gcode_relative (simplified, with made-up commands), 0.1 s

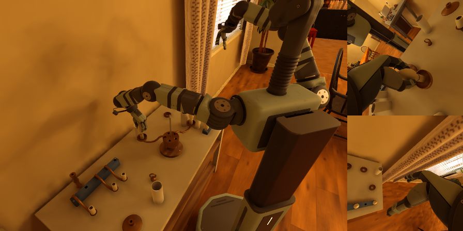R 554 -12 1331, 0 0 -100, 100 0 0, 81, tips 13 -11 103, 20 89 104, 5 90 105, -9 34 55. L 380 517 964, 1 -2 -100, 74 67 0, 24, tips 14 -19 104, 21 -56 105, 6 -55 104, -9 -36 47. Base. Camera -432 515 1642, 78 -18 -60, -25 -97 -2

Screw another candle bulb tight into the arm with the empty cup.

T2 G91 G1 X0.0 Y0.0 Z0.0 A0.1 B0.0 C-8.0 S9.4
